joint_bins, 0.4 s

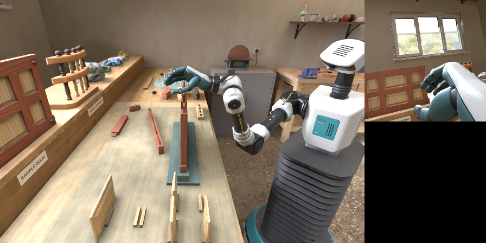R joints 74 6 87 -44 -62 65, 680 -389 391, 90 -29 -34, 1 -75 66, 32, tips 15 23 124, 21 70 125, 4 71 125, -13 71 122, -28 73 109. Torso joints 211. Base. Camera 1136 147 598, -62 -65 -44, -73 69 1

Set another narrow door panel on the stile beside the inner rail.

157 116 82 143 111 89 86 128 128 128 128 128 128 128 128 128 128 128 128 128 128 128 128 128 128 128
